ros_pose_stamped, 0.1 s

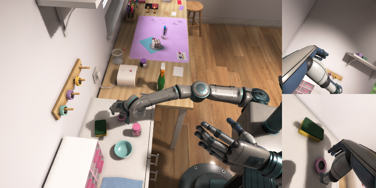R 749 -13 54, 0 -24 -97, 100 -1 0, 68, tips 15 6 122, 21 89 123, 4 89 123, -12 90 120, -28 91 104. L 317 239 570, 71 -70 -14, -69 -62 -38, 93, tips 15 10 122, 21 -103 119, 4 -105 123, -13 -106 119, -28 -102 98. Camera 423 567 1027, 21 -61 -77, -95 -32 0
right_pose: {position: {x: 0.7492, y: -0.0134, z: 0.0535}, orientation: {x: 0.707, y: 0.697, z: -0.086, w: 0.086}}
right_gripper: {position: 0.0683}
right_thumb: {thumb_x: 0.0146, thumb_y: 0.0059, thumb_z: 0.1223}
right_index: {index_x: 0.0212, index_y: 0.0891, index_z: 0.1228}
right_middle: {middle_x: 0.0042, middle_y: 0.0892, middle_z: 0.1232}
right_ring: {ring_x: -0.0124, ring_y: 0.0899, ring_z: 0.1197}
right_little: {little_x: -0.0275, little_y: 0.0907, little_z: 0.1036}
left_pose: {position: {x: 0.3175, y: 0.2387, z: 0.5701}, orientation: {x: 0.628, y: -0.417, z: 0.645, w: 0.125}}
left_gripper: {position: 0.0931}
left_thumb: {thumb_x: 0.0150, thumb_y: 0.0098, thumb_z: 0.1220}
left_index: {index_x: 0.0213, index_y: -0.1034, index_z: 0.1191}
left_middle: {middle_x: 0.0040, middle_y: -0.1049, middle_z: 0.1229}
left_ring: {ring_x: -0.0126, ring_y: -0.1056, ring_z: 0.1194}
left_little: {little_x: -0.0283, little_y: -0.1015, little_z: 0.0984}

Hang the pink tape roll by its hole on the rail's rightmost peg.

right_pose: {position: {x: 0.7493, y: -0.0163, z: 0.0465}, orientation: {x: 0.705, y: 0.701, z: -0.078, w: 0.080}}
right_gripper: {position: 0.0671}
right_thumb: {thumb_x: 0.0146, thumb_y: 0.0079, thumb_z: 0.1223}
right_index: {index_x: 0.0212, index_y: 0.0890, index_z: 0.1232}
right_middle: {middle_x: 0.0042, middle_y: 0.0894, middle_z: 0.1232}
right_ring: {ring_x: -0.0124, ring_y: 0.0889, ring_z: 0.1197}
right_little: {little_x: -0.0275, little_y: 0.0887, little_z: 0.1046}
left_pose: {position: {x: 0.3175, y: 0.2385, z: 0.5701}, orientation: {x: 0.628, y: -0.417, z: 0.645, w: 0.125}}
